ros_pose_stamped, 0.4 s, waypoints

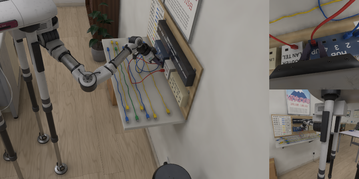R 790 -347 921, 65 -28 -70, 39 92 0, 27. Base. Camera -211 -1331 1988, 47 55 -69, 81 -58 8
pose: {position: {x: 0.7897, y: -0.3467, z: 0.9210}, orientation: {x: 0.184, y: 0.904, z: -0.076, w: 0.377}}
gripper: {position: 0.0269}
base: {forward: 0.0000, left: 0.0000, turn_left: 0.000}

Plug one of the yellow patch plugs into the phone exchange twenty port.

pose: {position: {x: 0.7505, y: -0.3694, z: 0.9458}, orientation: {x: 0.209, y: 0.901, z: -0.085, w: 0.372}}
